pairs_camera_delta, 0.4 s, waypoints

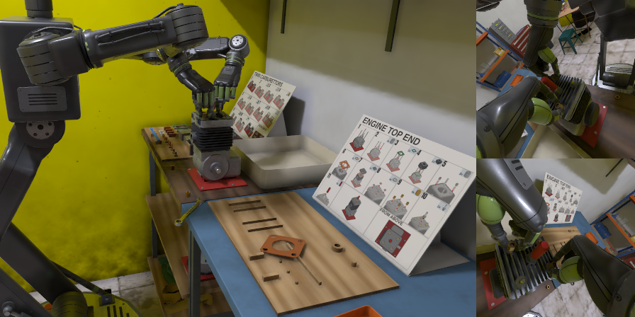R -105 -142 1271, 4 93 36, 87 15 -47, 2, tips 15 34 125, 16 60 126, 7 44 74, -10 40 66, -21 39 59. L -61 -172 1358, -11 95 30, 28 -26 93, 2, tips 15 -35 125, 16 -60 126, 6 -43 74, -10 -40 66, -22 -39 60. Base. Camera 559, 4 -94 -35

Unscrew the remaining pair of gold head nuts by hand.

R: position x=+1 y=+0 z=+0 rotation rx=+0.5 ry=-9.9 rz=-3.8 grip=-2 thumb thumb_x=+1 thumb_y=+14 thumb_z=-5 index index_x=+2 index_y=-14 index_z=-5 middle middle_x=+0 middle_y=+0 middle_z=-2 ring ring_x=+0 ring_y=+0 ring_z=-2 little little_x=+0 little_y=+0 little_z=-3 | L: position x=+0 y=+0 z=+2 rotation rx=+0.9 ry=-9.4 rz=-3.7 grip=-2 thumb thumb_x=+0 thumb_y=-10 thumb_z=-4 index index_x=+2 index_y=+15 index_z=-5 middle middle_x=+0 middle_y=+0 middle_z=-2 ring ring_x=+0 ring_y=+0 ring_z=-2 little little_x=+1 little_y=-1 little_z=-2 | base forward=+0 left=+0 turn_left=+0.0
